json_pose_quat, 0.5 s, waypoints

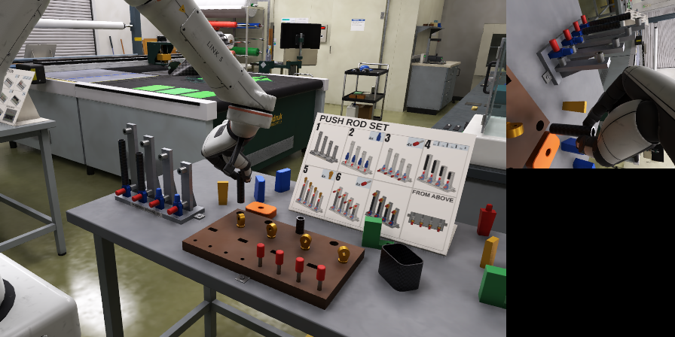R 718 6 112, 64 -1 -77, 0 100 0, 5, tips 21 46 177, 23 82 179, 10 64 90, -14 60 80, -31 59 72. Base. Camera -53 -539 462, 79 51 -33, 55 -83 2
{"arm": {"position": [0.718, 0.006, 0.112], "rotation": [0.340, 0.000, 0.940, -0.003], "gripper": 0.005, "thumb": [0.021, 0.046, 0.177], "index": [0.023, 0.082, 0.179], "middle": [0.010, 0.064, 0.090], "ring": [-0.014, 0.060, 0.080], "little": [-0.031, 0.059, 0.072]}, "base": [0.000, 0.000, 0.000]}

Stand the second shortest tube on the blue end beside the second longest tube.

{"arm": {"position": [0.636, 0.046, 0.140], "rotation": [0.343, 0.002, 0.939, 0.001], "gripper": 0.000, "thumb": [0.023, 0.061, 0.173], "index": [0.025, 0.068, 0.174], "middle": [0.009, 0.064, 0.090], "ring": [-0.015, 0.060, 0.080]}}
